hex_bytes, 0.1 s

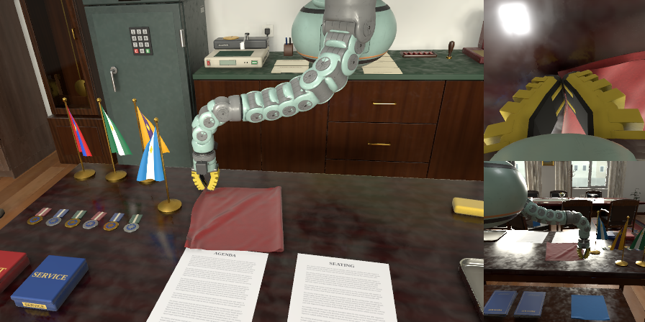R -140 611 1040, -1 100 0, 100 1 -10, 0. Camera 631, -2 45 89, 100 5 0

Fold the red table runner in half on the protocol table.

7FF8007F48008008008A9
